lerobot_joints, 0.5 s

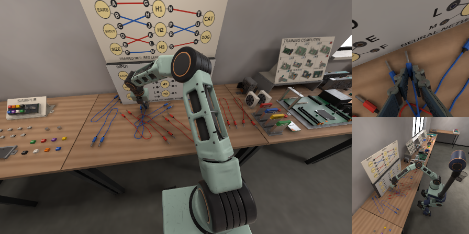R joints -3 51 39 81 -57 49 69, 650 258 28, 37 -3 -93, -10 -99 -1, 13. Torso joints 236. Base. Head -7 47. Camera -1 125 592, 67 -9 -74, -13 -99 0
{"j1.pos": -3.4, "j2.pos": 50.7, "j3.pos": 38.9, "j4.pos": 81.3, "j5.pos": -57.5, "j6.pos": 49.1, "j7.pos": 69.0, "grip.pos": 9, "t1.pos": 236.5, "forward.pos": 0.0, "left.pos": 0.0, "turn_left.pos": 0.0, "pan.pos": -7.3, "tilt.pos": 47.3}

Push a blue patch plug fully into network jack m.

{"j1.pos": 8.4, "j2.pos": 40.0, "j3.pos": 44.2, "j4.pos": 92.5, "j5.pos": -51.9, "j6.pos": 46.8, "j7.pos": 59.6, "grip.pos": 0, "t1.pos": 235.9, "forward.pos": -0.1, "left.pos": 0.0, "turn_left.pos": 0.0, "pan.pos": -7.3, "tilt.pos": 47.2}
